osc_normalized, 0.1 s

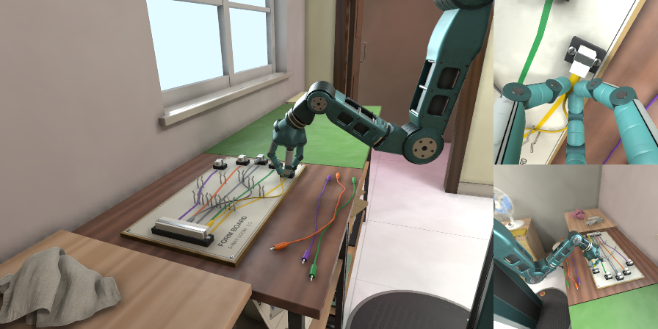R 436 138 43, 14 -2 -99, -99 -8 -14, 3, tips 0 -16 152, 5 3 150, -7 4 150. Base. Camera 12 852 400, 58 -73 -37, -80 -60 -7

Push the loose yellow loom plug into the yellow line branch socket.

[-0.005, 0.029, 0.003, 0.000, 0.000, 0.000, 0.96, 0.000, -0.026, 0.010, 0.026, 0.016, 0.016, -0.028, 0.016, 0.016, 0.001, 0.000, -0.002]
